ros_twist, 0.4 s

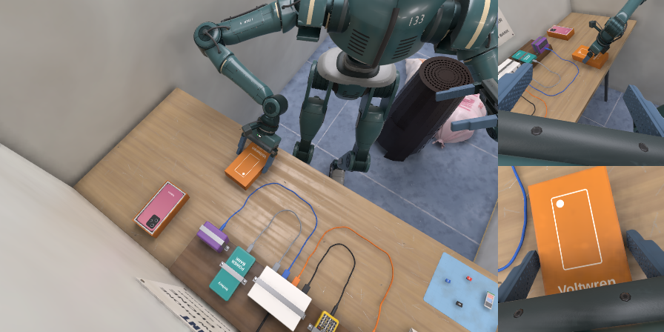R 442 -325 31, 51 -26 -82, -47 -88 -1, 103. L 399 125 357, 15 -92 -37, -94 -2 -34, 110. Base. Camera 870 -206 891, -42 -13 -90, -21 98 -4

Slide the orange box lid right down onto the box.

right_twist: {linear: {x: 0.004, y: 0.000, z: -0.009}, angular: {x: 0.00, y: 0.00, z: 0.00}}
right_gripper: {position: 0.103}
left_twist: {linear: {x: 0.000, y: 0.000, z: 0.000}, angular: {x: 0.00, y: 0.00, z: 0.00}}
left_gripper: {position: 0.110}
cmd_vel: {linear: {x: 0.000, y: 0.000}, angular: {z: 0.000}}
